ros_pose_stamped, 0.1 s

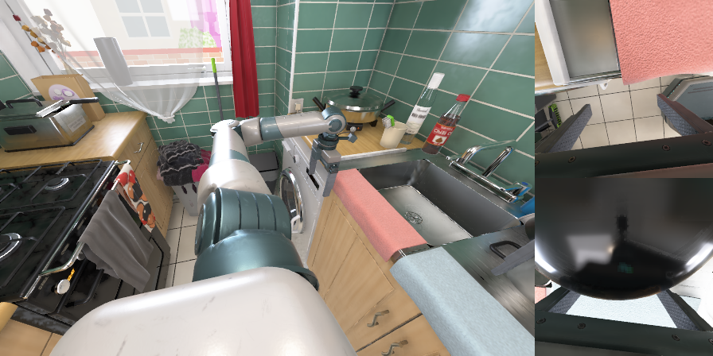R 602 86 977, 0 0 -100, 0 -100 0, 128. L 402 604 886, 0 0 -100, 0 -100 0, 128. Camera 74 87 1389, 17 75 -64, 98 -22 0
right_pose: {position: {x: 0.6018, y: 0.0862, z: 0.9773}, orientation: {x: 1.000, y: 0.000, z: -0.001, w: 0.001}}
right_gripper: {position: 0.1280}
left_pose: {position: {x: 0.4023, y: 0.6043, z: 0.8860}, orientation: {x: 1.000, y: 0.000, z: -0.001, w: 0.000}}
left_gripper: {position: 0.1280}

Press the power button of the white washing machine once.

left_pose: {position: {x: 0.4024, y: 0.6044, z: 0.8855}, orientation: {x: 1.000, y: 0.000, z: -0.001, w: 0.000}}
left_gripper: {position: 0.0880}
